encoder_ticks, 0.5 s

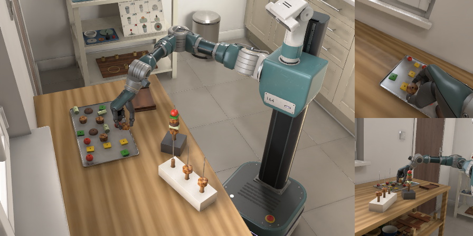R joints 110 86 -108 101 79 -51 50, 548 -413 831, 14 32 -94, 91 -42 0, 17, tips 15 23 125, 15 66 126, 7 44 65, -10 41 59, -22 40 53. Torso joints 494. Base. Camera 1335 469 1820, -61 -48 -63, -63 77 2
3298,3024,816,3195,2948,1463,2622,17,15,23,125,15,66,126,7,44,65,-10,41,59,-22,40,53,494,0,0,2048

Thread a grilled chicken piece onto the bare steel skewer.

3449,2912,774,3295,2920,1334,2834,1,15,31,124,16,58,124,7,44,65,-10,41,59,-21,40,53,493,0,0,2048
